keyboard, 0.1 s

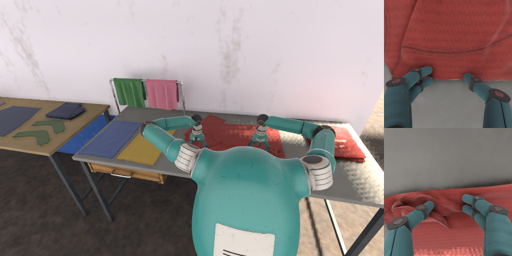R 366 850 971, 0 100 0, -97 0 24, 54, tips 0 -36 146, 12 35 146, -12 36 146. L -11 862 1028, -1 100 1, 97 1 -24, 59, tips 0 39 146, 12 -38 147, -12 -37 146. Base. Camera 1683, -3 55 83, 100 6 0

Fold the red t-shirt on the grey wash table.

R> f2
